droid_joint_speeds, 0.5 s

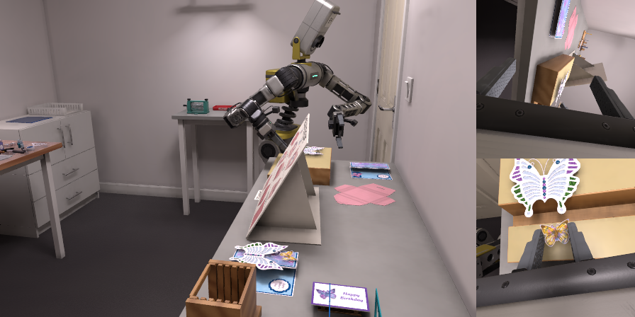R joints -51 16 79 122 -84 89 -61, 150 -473 91, 63 25 -73, 38 -92 1, 35. L joints 55 15 -99 119 -8 -45 -27, 305 -179 91, 39 -86 -34, 9 -33 94, 110. Torso joints 405. Base. Camera 757 -1913 488, -48 83 -28, 87 49 -2

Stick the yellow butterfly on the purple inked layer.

[0.27, 0.66, -0.49, 0.07, -0.13, -0.17, 0.50, 0.71, 0.00, 0.00, 0.00, 0.00, 0.00, 0.00, 0.00, 0.00, 0.000, 0.000, 0.000, 0.000]
